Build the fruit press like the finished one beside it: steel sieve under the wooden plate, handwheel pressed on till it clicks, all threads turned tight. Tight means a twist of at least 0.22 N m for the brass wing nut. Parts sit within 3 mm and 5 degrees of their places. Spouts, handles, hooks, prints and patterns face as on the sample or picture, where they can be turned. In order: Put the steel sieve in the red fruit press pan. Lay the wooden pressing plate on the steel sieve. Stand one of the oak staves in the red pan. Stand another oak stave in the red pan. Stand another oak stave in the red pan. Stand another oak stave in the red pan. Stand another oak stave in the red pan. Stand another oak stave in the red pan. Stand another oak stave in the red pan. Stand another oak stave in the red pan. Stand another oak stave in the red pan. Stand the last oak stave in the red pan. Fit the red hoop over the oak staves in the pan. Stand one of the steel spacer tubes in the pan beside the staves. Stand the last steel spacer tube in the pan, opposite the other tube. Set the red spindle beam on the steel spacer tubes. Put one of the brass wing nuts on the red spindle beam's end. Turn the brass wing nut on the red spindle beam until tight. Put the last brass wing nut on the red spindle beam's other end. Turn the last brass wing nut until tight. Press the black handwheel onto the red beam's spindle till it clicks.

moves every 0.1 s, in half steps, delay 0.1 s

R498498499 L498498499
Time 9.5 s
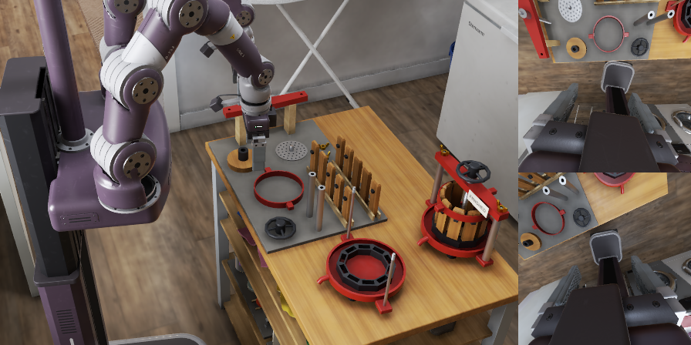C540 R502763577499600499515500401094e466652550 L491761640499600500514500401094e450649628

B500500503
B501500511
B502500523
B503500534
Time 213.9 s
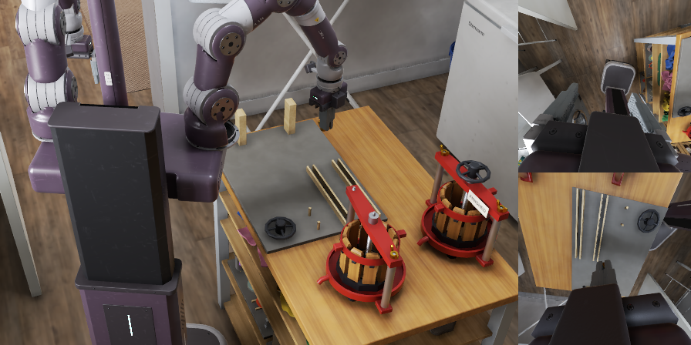C540 R549787638500600500426500433003e513675614 L379773671500600498600500492094e381659628

B453479501
B446476501
B444474501
B446475501
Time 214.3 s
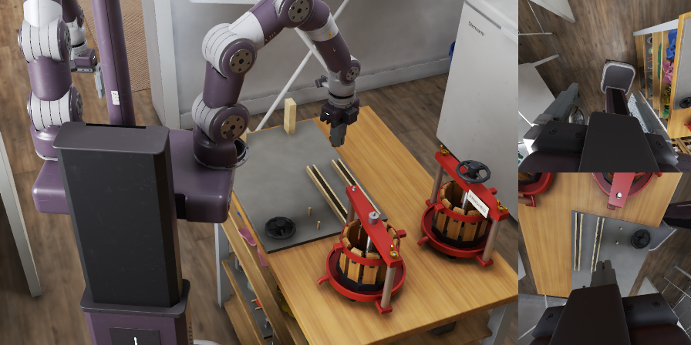C540 R556787617500600500426500433003e520674594 L386772650500600499600500492094e388659608

B452478501
B460482501
B471486501
B484492501
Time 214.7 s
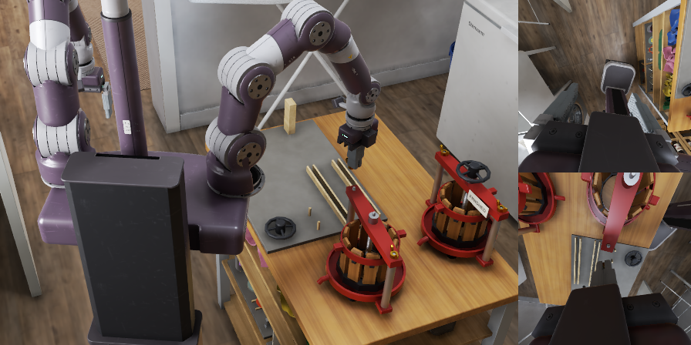C540 R565787596500600501426500433003e528675574 L394772628500600499600500492094e396659587

hold
hold
hold
hold
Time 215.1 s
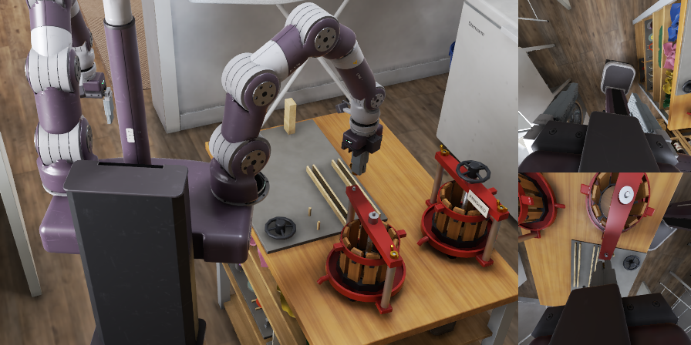C540 R566787593500600500426500432003e529675570 L395772625500600499600500493094e397660583

hold
hold
hold
R498498501
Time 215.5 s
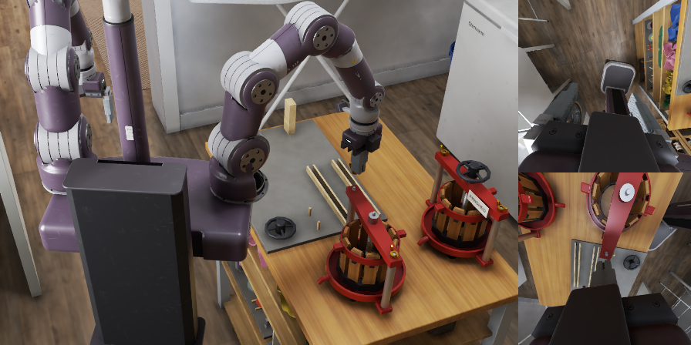C540 R566787593500600500426500432003e529675570 L395772624500600499600500493094e397659583

hold
hold
R500514494
R499532489
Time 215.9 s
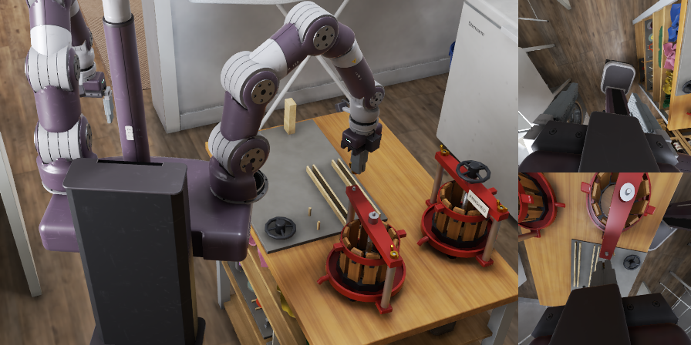C540 R566787593500600500426500432003e530675570 L395773625500600499600500493094e397659583

R499544489500502500500
R500546492
R500538494
R499524496
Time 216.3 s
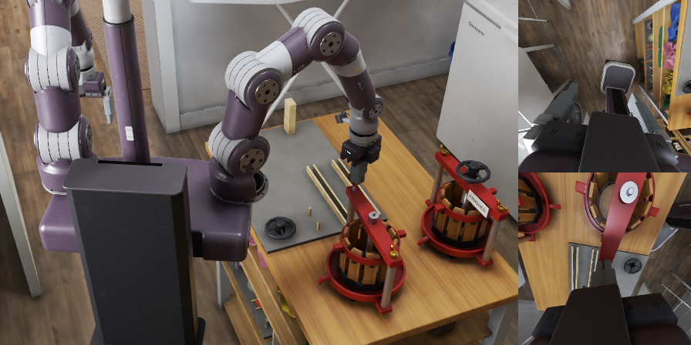C540 R566796591500600500426500433003e534680572 L395772625500600499600500493094e397659583

R497510497
hold
hold
hold
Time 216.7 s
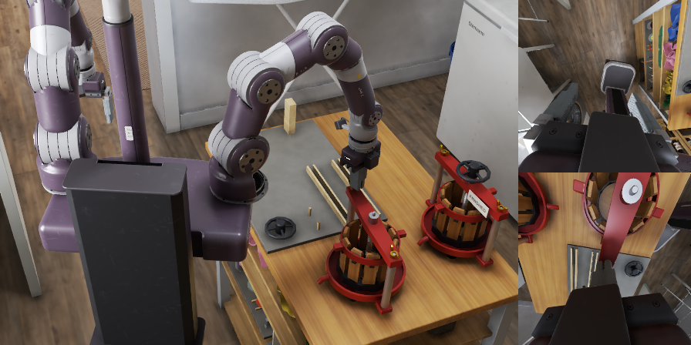C540 R566799591500600500426500433003e535682572 L395772625500600499600500493094e397659583

R496502499500512500500
R497502497500524500500
R497502497500534500500
R495502496500538500500
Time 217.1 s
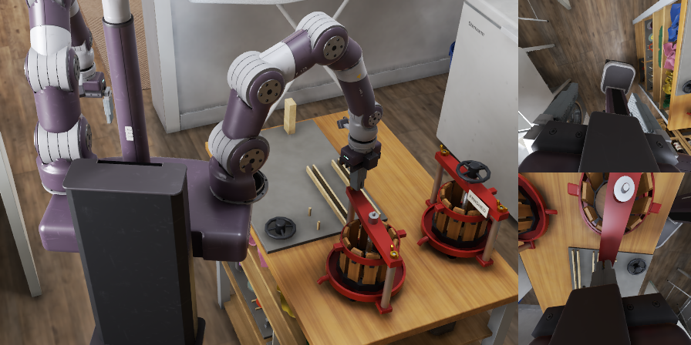C540 R566799591500600500419500442003e535682572 L395773625500600499600500493094e397659583

R495502496502538501500
R494502498502540501500
R494502498500540500500
R494502498500540500500
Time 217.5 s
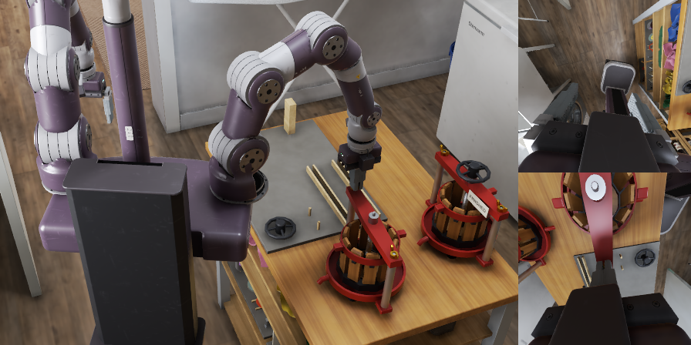C540 R565799591500600500406500467003e535681572 L395772625500600499600500493094e397659583

R494502498500540500500
R494502498500538500500
R494502498500534500500
R494502498500530500540
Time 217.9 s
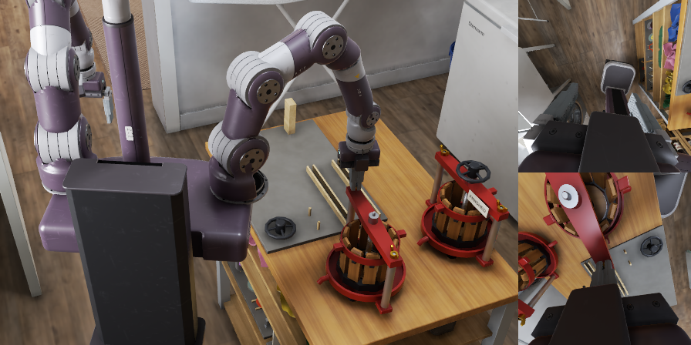C540 R565799590500600500400500494003e535681572 L395772625500600499600500493094e397659583

R496502499500518500540
R496502499500506500539
hold
R496496499
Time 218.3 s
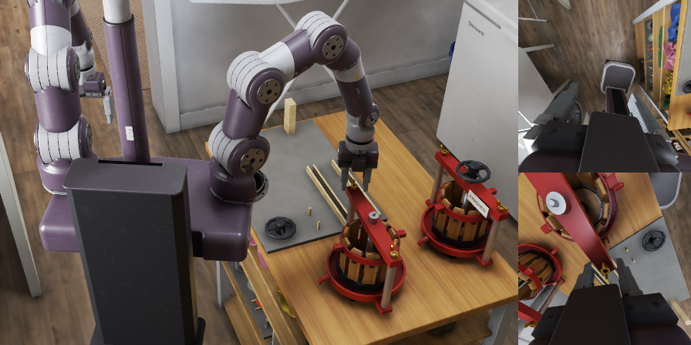C540 R564799591500600499400500505043e535681573 L395772625500600499600500493094e397659583

R492494506
R486492511
R485492487502492501500
R483496458502482501500
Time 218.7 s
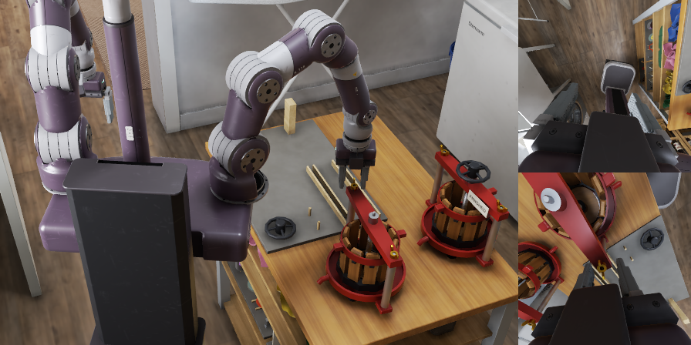C540 R563799592500600500400500504043e534681573 L395772625500600499600500493094e397659583

R476498455500478500500
R466498473500478500500
R463498497500476500500
R462500516498476501500
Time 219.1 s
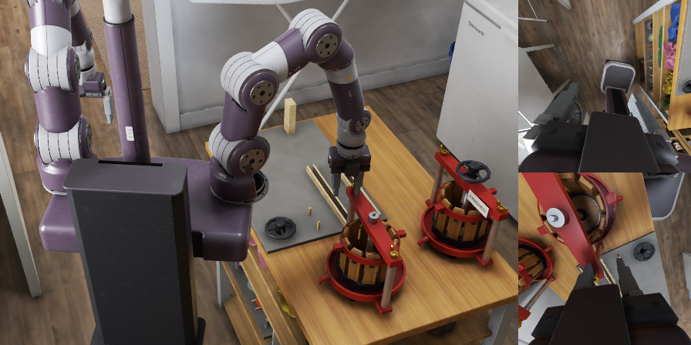C540 R558798585500600501401501488044e531678569 L395772625500600499600500493094e397659583

R469500535498478501500
R480500546500478500500
R498498548502478501500
R513498539502478501500
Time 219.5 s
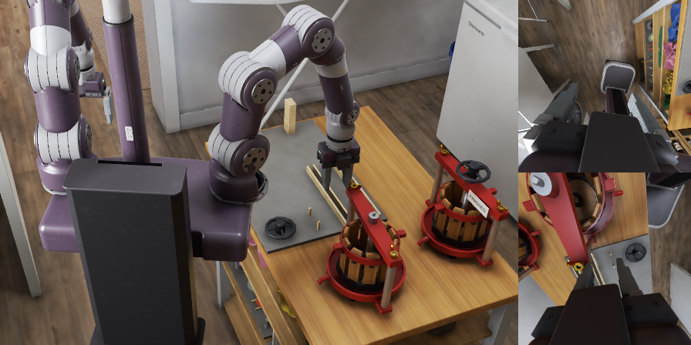C540 R553799592500600499404500471043e528678573 L395772625500600499600500493094e397659583

R529498523502476501500
R538498507500476500500
R541498483500478500500
R541498460501478498500
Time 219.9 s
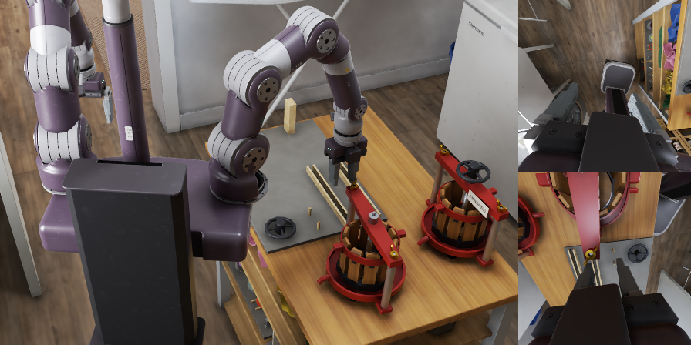C540 R559799596500600499410499456043e531680576 L395772625500600499600500493094e397659583

R535500446501478498500
R524500440500478500500
R505498447500478500500
R485498458501478498500
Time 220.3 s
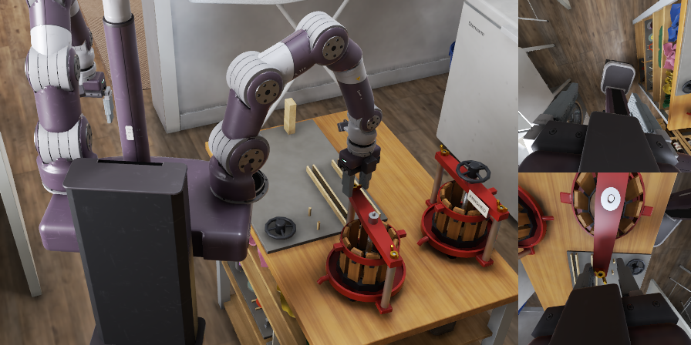C540 R565799586499600500419500441044e535680570 L395772625500600499600500493094e397659583

R468498476498478499500
R456498493498478499500
R452500513498476499500
R456500529500476500500
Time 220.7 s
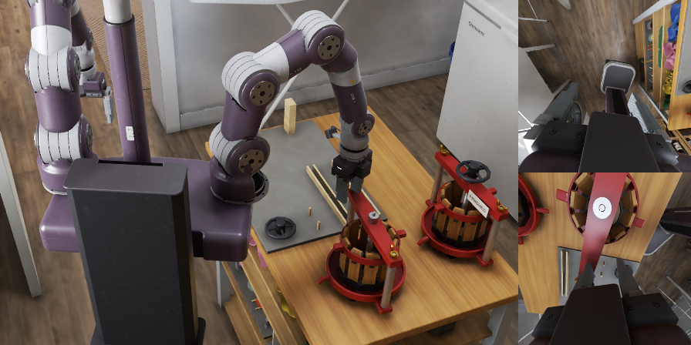C540 R559799583500600500430501429044e533678568 L395772625500600499600500493094e397659583

R470498539499478502500
R488498540499478502500
R509498534500478500500
R527498527502476501500
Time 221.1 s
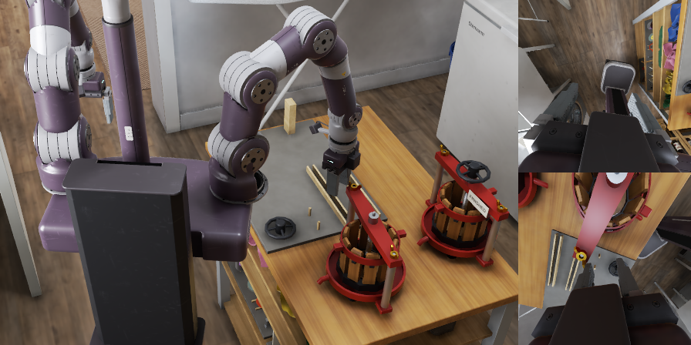C540 R554799590500600499443499418043e530678572 L395773625500600499600500493094e397659583

R545498509502476501500
R555500491502478499500
R557500475501478498500
R552498465501478498500
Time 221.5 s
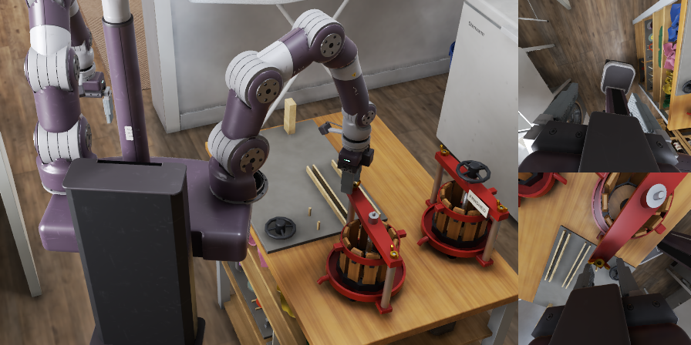C540 R563799591500600500457500409043e534681573 L395773625500600499600500493094e397659583

R531498459500478500500
R510498459500478500500
R486498463499478498500
R467498471499478498500
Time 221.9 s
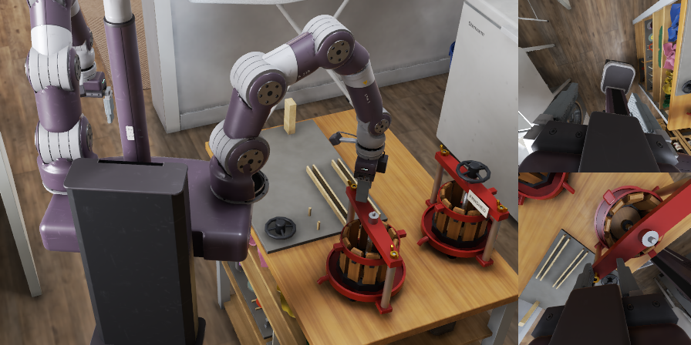C540 R569799584499600500473500404044e538681569 L395772625500600499600500493094e397659583

R450498485500478500500
R446498499499478502500
R452500515498476501500
R465500527500476500500
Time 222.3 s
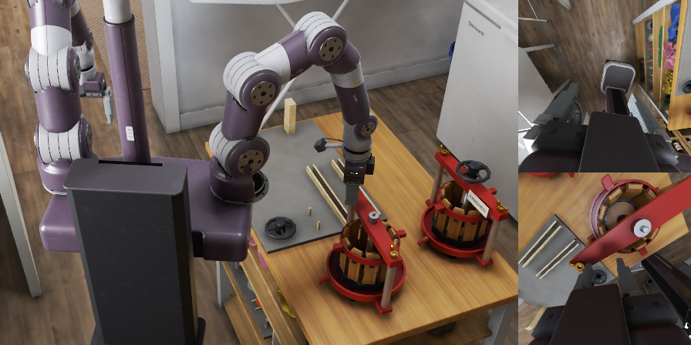C540 R560799582500600500489500401043e534679567 L395772625500600499600500493094e397659583

R485498535500478500500
R506498537500478500500
R532498532502478501500
R550498523502478501500
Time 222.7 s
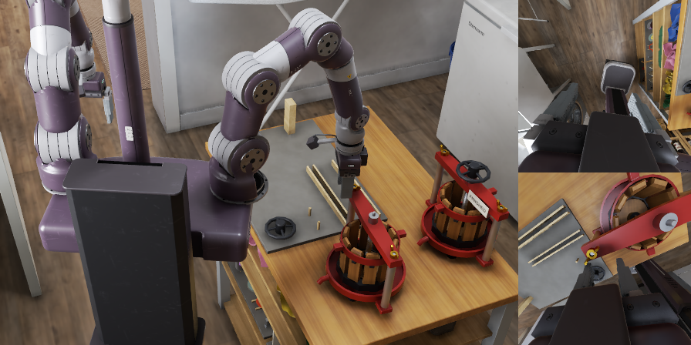C540 R559799589500600499506499400043e532679572 L395772625500600499600500493094e397659583

R562498510500476500500
R563498500501476498500
R548500485501478498500
R529500471501478498500
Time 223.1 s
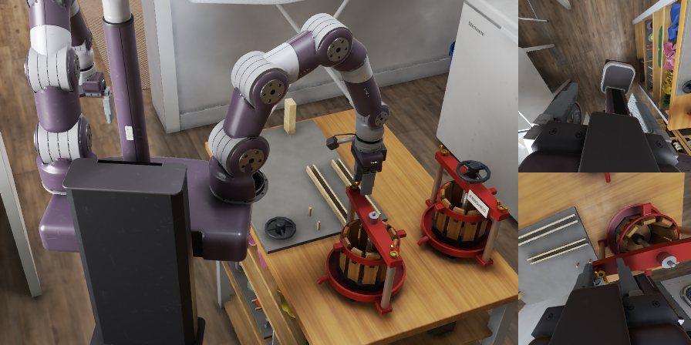C540 R571799591500600500524500403044e538683572 L395773625500600499600500493094e397659583

R507498462501478498500
R487498459501478498500
R467498463500478500500
R454498472500478500500
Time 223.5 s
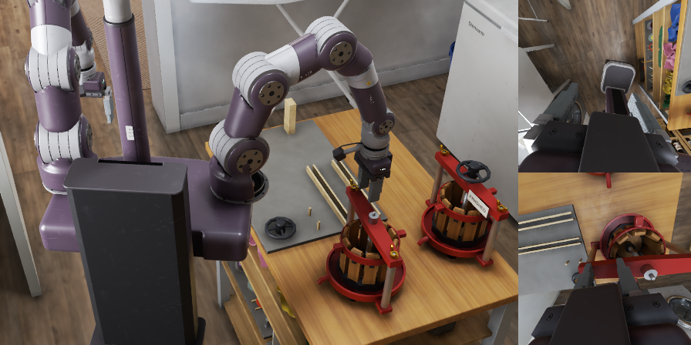C540 R572799584500600500539500408044e539682569 L395773625500600499600500493094e397659583

R450498487498478499500
R455498503498476499500
R468498522499476502500
R483498535499478502500
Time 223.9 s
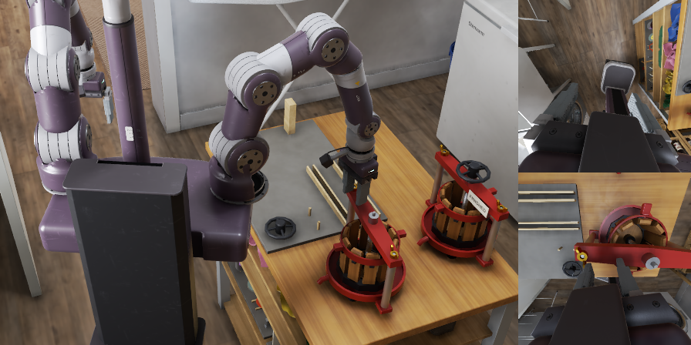C540 R563799582500600500554500416043e535680568 L395772625500600499600500493094e397659583

R509500540500478500500
R530500538500480500500
R526498524502486501500
R514498510
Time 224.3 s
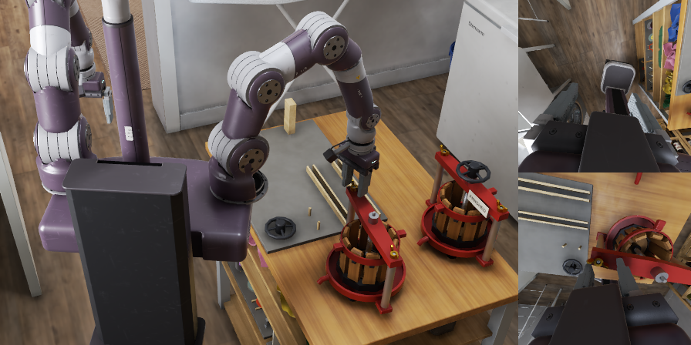C540 R565799590499600499566500425043e536681572 L395772625500600499600500493094e397659583

hold
hold
R493504504
R488508511
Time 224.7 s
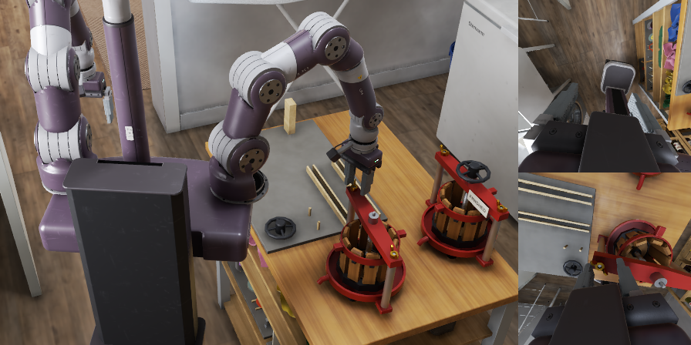C540 R566800591500600500567500426043e536682572 L395772625500600499600500493094e397659583

R489512507
R495510503
R498506499
hold
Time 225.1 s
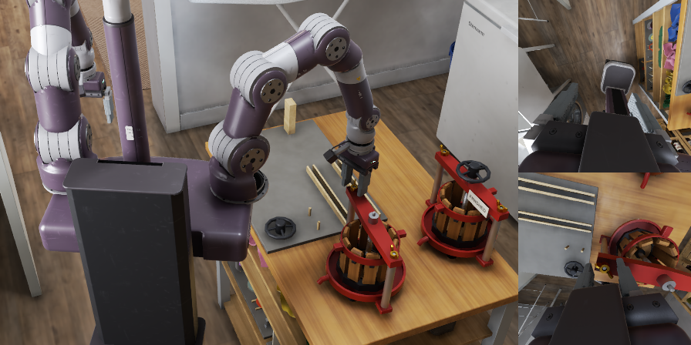C540 R565802592500600500567500426043e536683574 L395773625500600499600500493094e397659583

hold
R497498497500500500460
R499498498500500500460
R499498498500500500460
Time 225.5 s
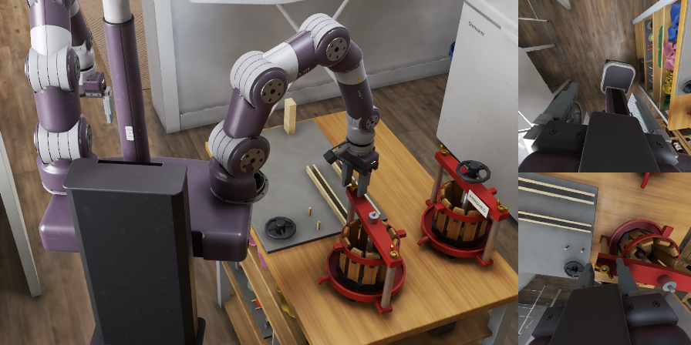C540 R565802592500600500567500426026e537684574 L395772625500600499600500493094e397659583

R499498498500500500484
R499498498500506500500
R499498498500532500500
R499498498500562500500
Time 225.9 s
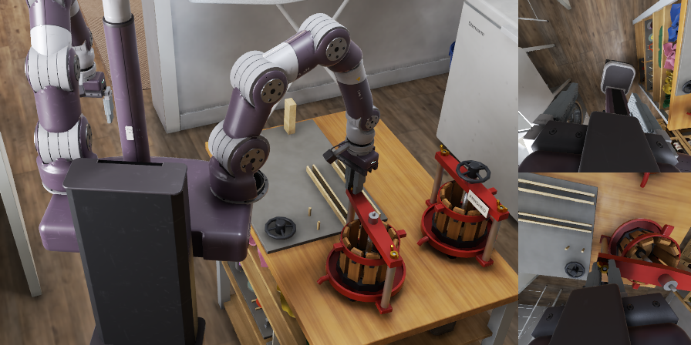C540 R565802592500600500564500423016e537684574 L395773625500600499600500493094e397659583

R501498498500584500500
R501498498500596500500
R501498496500602500500
R501498496500604500500
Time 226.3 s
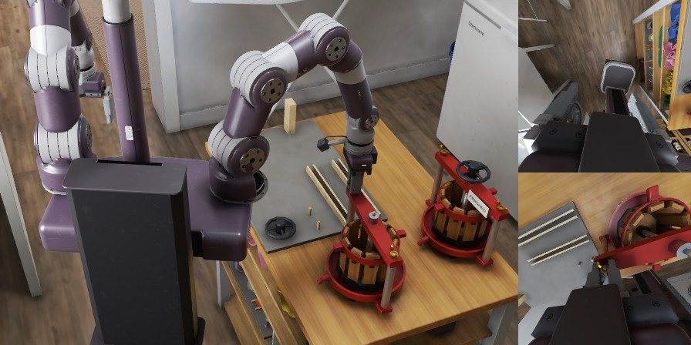C540 R565802593500600500506500400016e537684575 L395773625500600499600500493094e397659583

R499498496500602500500
R499498496500602500500
R499498496502604501500
R499498496502604501500
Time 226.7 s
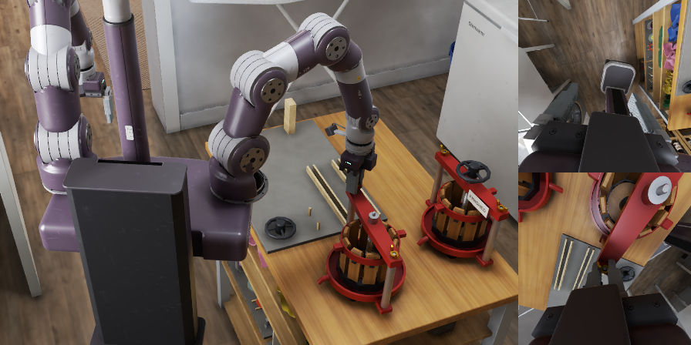C540 R565802593500600500436500423016e537683575 L395773625500600499600500493094e397659583

R499498496500604500500
R499498496500600500500
R499498496500592500500
R499498496500578500500
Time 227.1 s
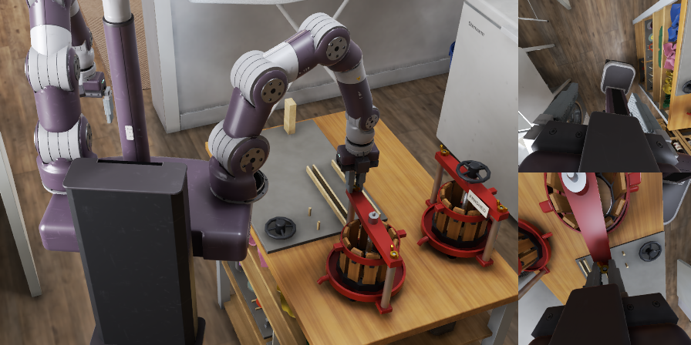C540 R565802593500600500401500486016e537683575 L395773625500600499600500493094e397659583

R499498496500548500500
R499498496500520500500
hold
hold
